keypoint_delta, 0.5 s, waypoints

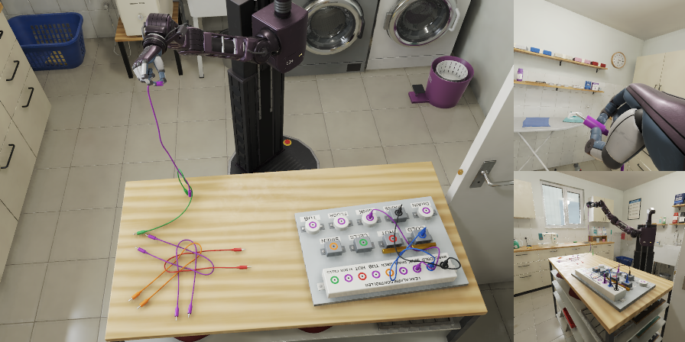R -283 825 916, 27 63 -73, -51 -55 -66, 1, tips 16 30 90, 15 47 91, 6 38 53, -9 36 47, -19 36 43. Base. Camera 1427, -2 79 61, 100 3 0

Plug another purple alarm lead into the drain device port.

R552472494498498498502503504t501514493i503487492m500500500r500500500l500500500 B500500500
